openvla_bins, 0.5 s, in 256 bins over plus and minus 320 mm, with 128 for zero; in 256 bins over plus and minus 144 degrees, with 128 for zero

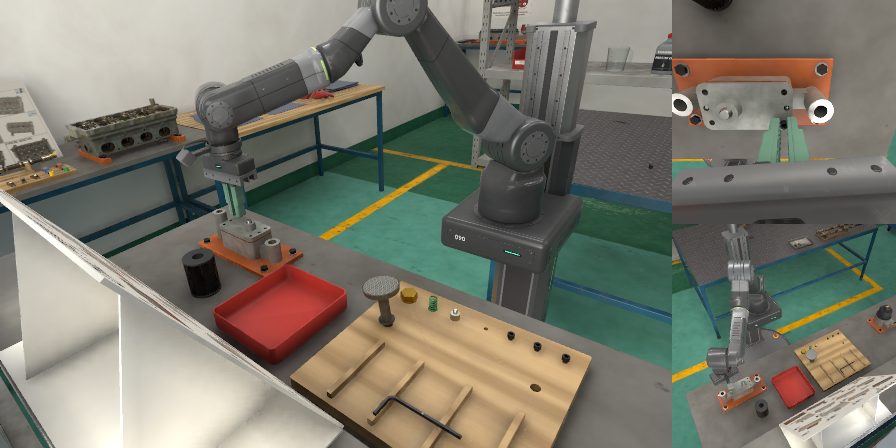R -210 -30 924, 8 88 47, -80 -22 55, 8. Base. Camera 465, -7 -88 -46

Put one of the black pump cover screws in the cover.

128 128 128 133 177 154 0 128 128 128
